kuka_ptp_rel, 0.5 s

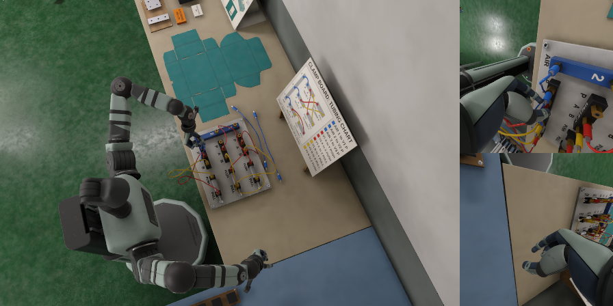R joints 156 16 -18 114 -13 -19 -141, 495 -345 941, 64 -38 -67, -18 78 -60, 13, tips 13 22 105, 13 58 106, 5 36 62, -8 34 56. L joints 144 64 34 121 55 -34 125, 395 247 895, 51 -56 -66, 79 -1 62, 8, tips 13 -21 105, 14 -45 101, 6 -37 62, -8 -34 55. Torso joints 658. Base. Camera 385 -374 2408, 8 33 -94, 94 -33 -4

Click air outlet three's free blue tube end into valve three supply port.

R: PTP_REL {A1 -0.16, A2 -0.05, A3 0.13, A4 -0.23, A5 0.03, A6 -0.13, A7 0.13}
R: GRIP(13.1)
L: PTP_REL {A1 -1.13, A2 -0.41, A3 -0.13, A4 -0.45, A5 -0.90, A6 0.48, A7 -0.16}
L: GRIP(23.5)
L: SET_index({index_x -0.7, index_y -13.4, index_z -1.1})
